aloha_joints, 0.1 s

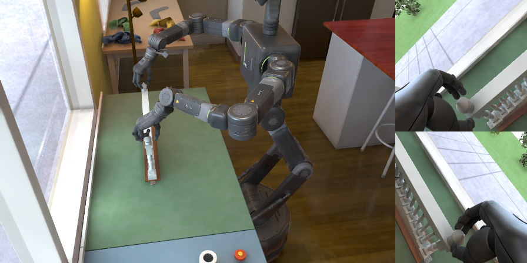R joints 82 54 -86 97 74 -53 19, 537 -216 1029, 0 0 -100, 87 48 0, 23, tips 15 29 124, 23 67 125, 6 67 125, -10 40 62, -21 40 56. L joints 84 53 -89 103 58 -61 50, 535 224 1026, 0 0 -100, -99 14 0, 43, tips 16 -18 124, 23 -75 125, 6 -76 125, -10 -40 66, -21 -39 60. Torso joints 383. Base. Camera 512 1375 1893, -12 -80 -59, -99 15 0
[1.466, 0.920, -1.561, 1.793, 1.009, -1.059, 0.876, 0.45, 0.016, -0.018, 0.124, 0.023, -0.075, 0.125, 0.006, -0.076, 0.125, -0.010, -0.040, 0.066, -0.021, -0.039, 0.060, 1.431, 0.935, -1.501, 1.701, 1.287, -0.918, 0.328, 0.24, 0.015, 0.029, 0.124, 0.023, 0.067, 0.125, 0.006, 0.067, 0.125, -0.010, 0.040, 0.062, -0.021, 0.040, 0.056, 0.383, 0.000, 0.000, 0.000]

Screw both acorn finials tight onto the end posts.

[1.466, 0.920, -1.561, 1.793, 1.009, -1.059, 0.876, 0.45, 0.016, -0.017, 0.124, 0.023, -0.075, 0.125, 0.006, -0.076, 0.125, -0.010, -0.040, 0.066, -0.021, -0.039, 0.060, 1.431, 0.934, -1.501, 1.702, 1.286, -0.919, 0.330, 0.06, 0.017, 0.052, 0.115, 0.022, 0.056, 0.121, 0.006, 0.056, 0.120, -0.010, 0.041, 0.059, -0.021, 0.040, 0.053, 0.383, 0.000, 0.000, 0.000]
